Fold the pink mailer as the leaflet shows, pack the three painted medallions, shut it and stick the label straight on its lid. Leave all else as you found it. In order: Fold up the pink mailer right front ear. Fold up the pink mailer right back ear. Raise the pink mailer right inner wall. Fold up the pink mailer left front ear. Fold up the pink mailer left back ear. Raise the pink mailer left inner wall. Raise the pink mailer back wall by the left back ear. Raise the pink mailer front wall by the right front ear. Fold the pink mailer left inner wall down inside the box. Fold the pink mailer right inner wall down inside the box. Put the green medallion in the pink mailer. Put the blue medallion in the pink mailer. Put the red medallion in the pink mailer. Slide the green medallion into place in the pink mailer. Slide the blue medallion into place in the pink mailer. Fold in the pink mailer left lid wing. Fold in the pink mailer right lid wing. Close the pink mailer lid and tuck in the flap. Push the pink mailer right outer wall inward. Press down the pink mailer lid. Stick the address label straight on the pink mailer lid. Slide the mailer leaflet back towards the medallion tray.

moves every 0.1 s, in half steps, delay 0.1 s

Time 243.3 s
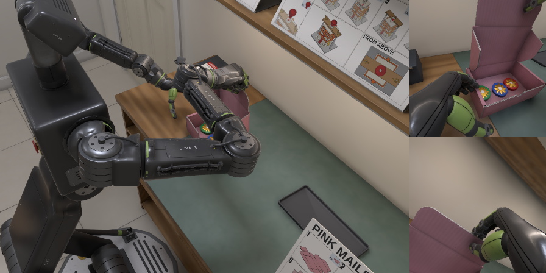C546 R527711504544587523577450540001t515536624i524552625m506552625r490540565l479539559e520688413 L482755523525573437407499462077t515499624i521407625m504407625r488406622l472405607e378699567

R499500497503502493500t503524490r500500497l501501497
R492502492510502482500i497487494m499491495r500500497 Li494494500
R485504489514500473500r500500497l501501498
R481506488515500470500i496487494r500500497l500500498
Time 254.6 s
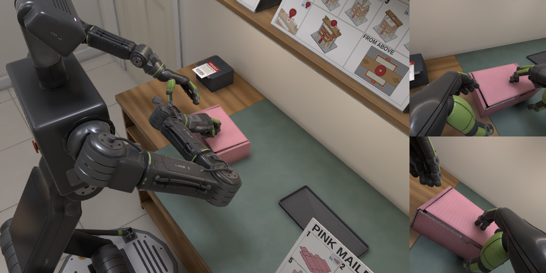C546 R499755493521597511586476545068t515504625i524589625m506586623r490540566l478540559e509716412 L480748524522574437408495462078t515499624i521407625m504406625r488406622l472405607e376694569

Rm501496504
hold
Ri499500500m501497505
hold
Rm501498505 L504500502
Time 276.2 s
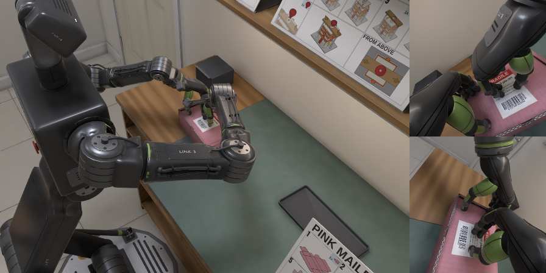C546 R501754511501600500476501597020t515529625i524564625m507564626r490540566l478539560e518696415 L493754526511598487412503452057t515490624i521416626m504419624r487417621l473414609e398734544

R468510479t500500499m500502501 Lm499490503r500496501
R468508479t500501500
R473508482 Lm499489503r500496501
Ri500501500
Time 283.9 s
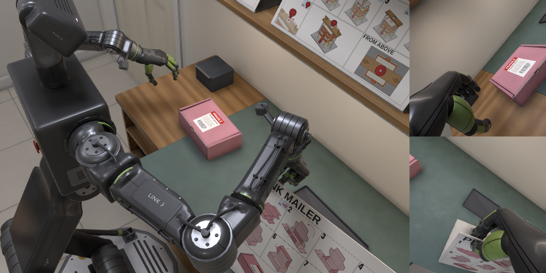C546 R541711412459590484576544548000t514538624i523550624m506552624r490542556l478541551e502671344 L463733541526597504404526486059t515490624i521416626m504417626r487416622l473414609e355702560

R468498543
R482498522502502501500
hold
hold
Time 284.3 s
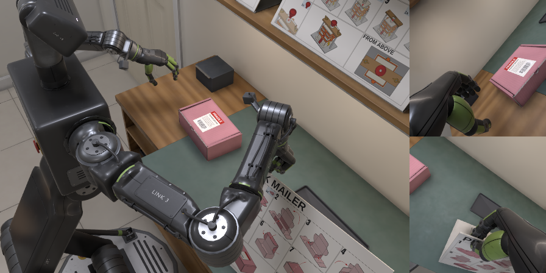C546 R535711420458590485577544547000t514538624i523550624m506552624r490543556l478542551e505671348 L463733541526597504404526486059t515490624i521416626m504417626r487416622l473414609e355702560

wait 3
R497498497t505519492m499490494
hold
R497498497
hold
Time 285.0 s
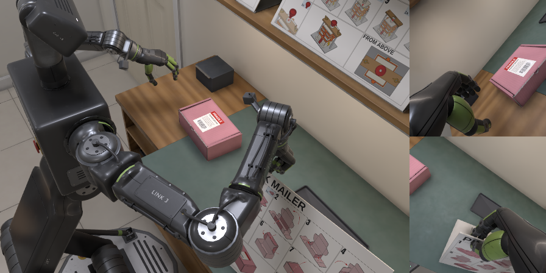C546 R535711419458590485577544547000t514538624i523550624m504552624r490543556l478542551e504671347 L463733541526597504404526486059t515490624i521416626m504417626r487416622l473414609e355702560

hold
Rt504514495i498493497m501492496
Rt501505499i499498499m500497499
Rt500499500i500501500m499501500
Rt500497500i500503500m499503500
Rt500496500i501506501m499505500
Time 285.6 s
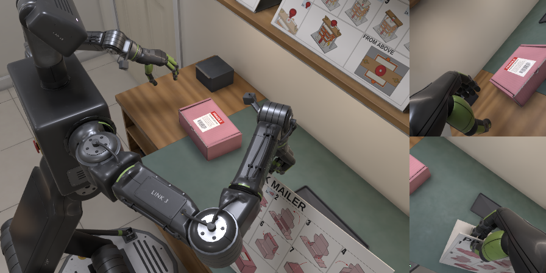C546 R535711419458590485577544547002t514536624i523551625m504554624r490543556l478542551e504671347 L463733541526597504404526486059t515490624i521416626m504417626r487416622l473414609e355702560

Rt501483500i501518501m500517501r500498504l500498504
Rt501481500i501522501m501518501l500499503
Rt501486500i500517500m502517501r500498507l501498506
Ri499510500r500500504l501500503
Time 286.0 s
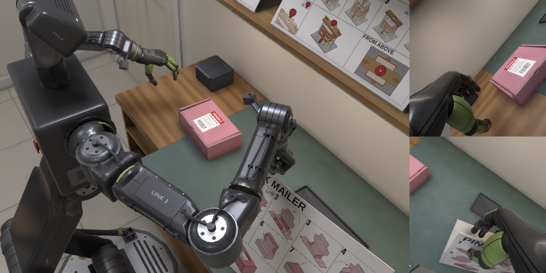C546 R535711419458590485577544547036t515520624i524570626m505570625r490541559l478541554e504671347 L463733541526597504404526486059t515490624i521416626m504417626r487416622l473414609e355702560

Rr500500504l500500503
Rl500500502
Rr500500502
Rr500500502
Rl500500501
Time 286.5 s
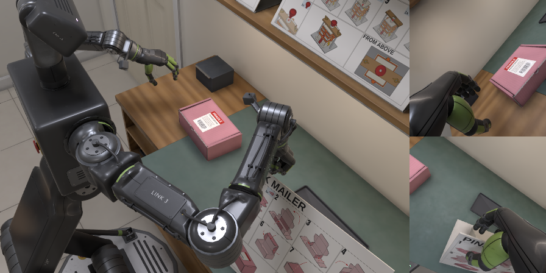C546 R535711419458590485577544547045t515517624i523577626m506577625r490541565l478540558e504671347 L463733541526597504404526486059t515490624i521416626m504417626r487416622l473414609e355702560

R500496500r500499501
R505480504
R510462511l501499501
R511450514501500498500
R504446511502500496500
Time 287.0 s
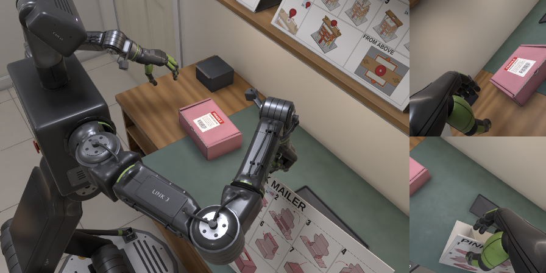C546 R537706421458590485577544547045t515517624i523577626m506577625r490540566l479539559e507669350 L463733541526597504404526486059t515490624i521416626m504417626r487416622l473414609e355702560

R489440500507500490500
R475432491509500484500
R467428486512500483500
R466434487511500485500
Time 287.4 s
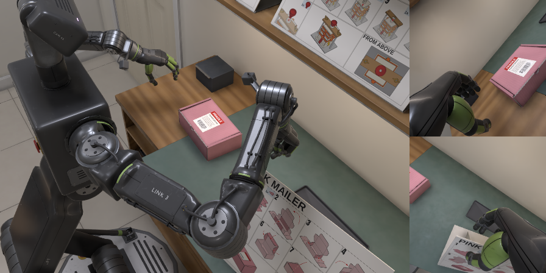C546 R535693421466594490580534549045t515517624i523577626m506577625r490540566l479539560e504667347 L463733541526597504404526486059t515490624i521416626m504417626r487416622l473414609e355702560

R479460493507500490500 L498498499
hold
R500498500
hold
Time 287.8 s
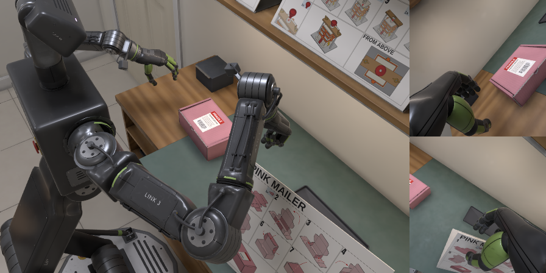C546 R532686420472596494582527550045t515517624i523577626m506577625r490540566l479539560e503667346 L463733541526597504404526486059t515490624i521416626m504417626r487416622l473414609e355702560

hold
hold
hold
hold
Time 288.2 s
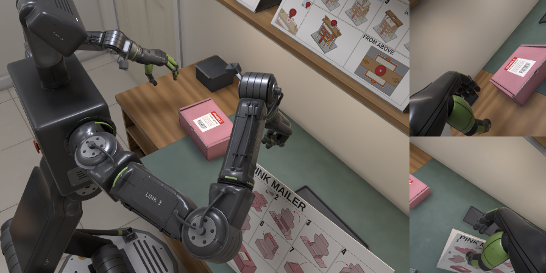C546 R532686420472596494582527550045t515517624i523577626m506577625r490540566l479539560e503667346 L463733541526597504404526486059t515490624i521416626m504417626r487416622l473414609e355702560

hold
hold
hold
hold
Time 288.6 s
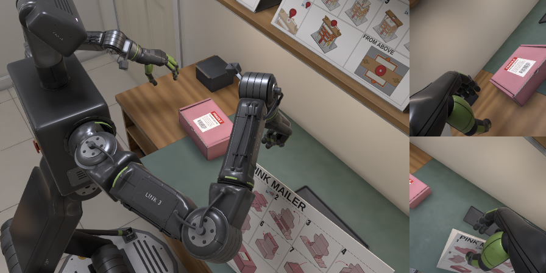C546 R532686420472596494582527550045t515517624i523577626m506577625r490540566l479539560e503667346 L463733541526597504404526486059t515490624i521416626m504417626r487416622l473414609e355702560

hold
hold
hold
hold
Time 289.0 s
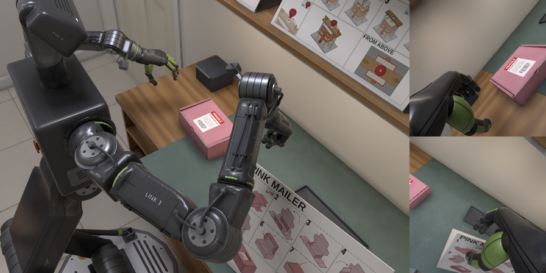C546 R532686420472596494582527550045t515517624i523577626m506577625r490540566l479539560e503667346 L463733541526597504404526486059t515490624i521416626m504417626r487416622l473414609e355702560

done
